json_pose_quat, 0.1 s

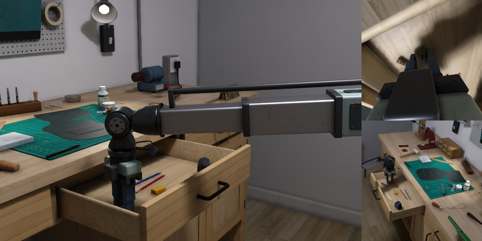R 661 -592 28, 0 0 -100, 14 -99 0, 31. Camera 1133 277 497, -58 -77 -25, -80 60 0
{"arm": {"position": [0.661, -0.592, 0.028], "rotation": [0.000, 0.998, 0.070, 0.001], "gripper": 0.031}}

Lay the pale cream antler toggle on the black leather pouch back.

{"arm": {"position": [0.660, -0.592, 0.022], "rotation": [0.000, 0.997, 0.071, 0.001]}}
